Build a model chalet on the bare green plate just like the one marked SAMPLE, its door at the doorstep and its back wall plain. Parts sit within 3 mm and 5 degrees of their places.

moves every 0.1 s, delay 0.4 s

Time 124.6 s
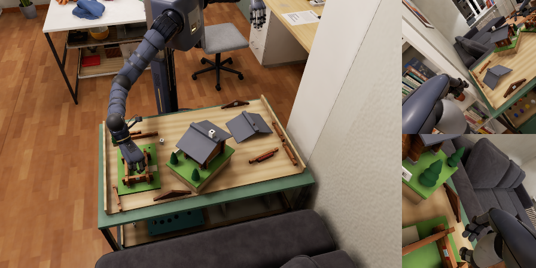C548 R432753428489599492569502428016t515531624i523563625m506563625r490540566l478539559e407716524 L576692625502596474493526596096t515512623i521394624m504394625r487393622l472396602e560695726

R486507486497532494500
R486508486496533494500
R487509487495533495500
R488511488494532497500
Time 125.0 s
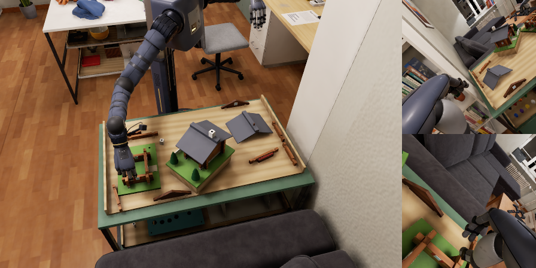C548 R427754421497600501528502404016t515531624i523563625m506563625r490540566l478539559e411717521 L576692625502597474493526596096t515512623i521394624m504394625r487393622l472396602e560695726

R488513490493532498500
R488514491493532499500
R488516491493532499500
R488517491493532499500
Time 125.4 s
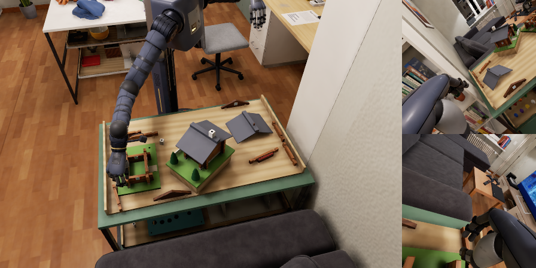C548 R421757414505600495479496402016t515531624i523563625m506563625r490540566l478539559e417721519 L576692625502597474493526596096t515512623i521394624m504394625r487393622l472396602e560695726

R490518492494531500500
R491516494494527500500
R493514496495521500500
R494511497497515500500
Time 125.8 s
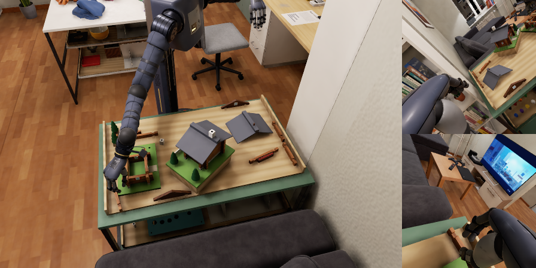C548 R416762410503599485441489420017t515531624i523563625m506563625r490540566l478539559e427726517 L576692625502597474493526596096t515512623i521394624m504394625r487393622l472396602e560695726

R495508498498509500500
R498505499499504500500
hold
hold
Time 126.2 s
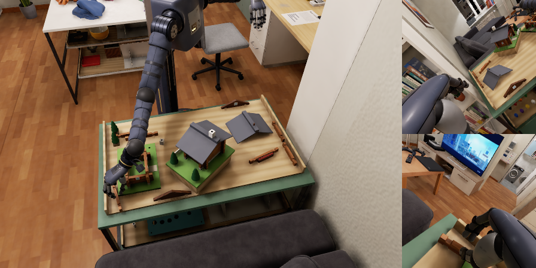C548 R411770406495597475412484455017t515531624i523563625m506563625r490540566l478539559e437725511 L577692625502597474493526596096t515512623i521394624m504394625r487393622l472396602e560695726

hold
R500506500501501501500
R500512500
R500515500
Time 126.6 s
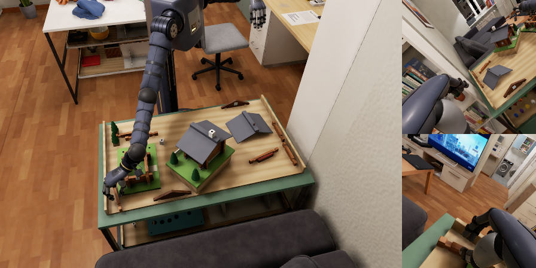C548 R410772406493596474409483463017t515531624i523563625m506563625r490540566l478539559e439724509 L576692625502597474493526596096t515512623i521394624m504394625r487393622l472396602e560695726

R500515500t500503500i500496500m500496500
R500511500t500504500m500495500
R500506500i500495500m500495500
R500503500t500504500i500496500m500496500
